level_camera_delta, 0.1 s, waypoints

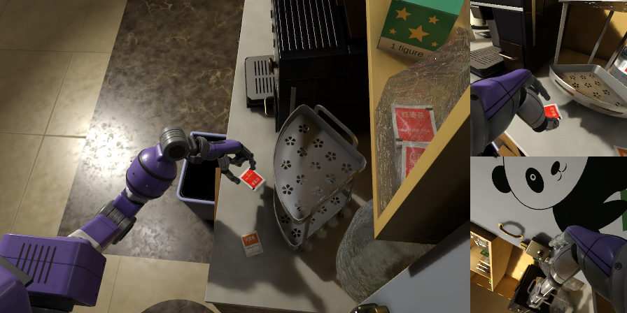R -55 703 -162, 10 -10 99, 99 1 -10, 96, tips 15 -12 123, 21 106 124, 4 106 125, -13 107 122. L -67 1066 483, 43 78 -45, -72 -1 -69, 26, tips 14 -19 124, 16 -76 125, 6 -44 74, -10 -40 66. Camera 1124, -8 89 45, 100 9 0

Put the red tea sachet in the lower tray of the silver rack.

R500500500 L497502502500482500501t500501500i500500500m500500500r500500499
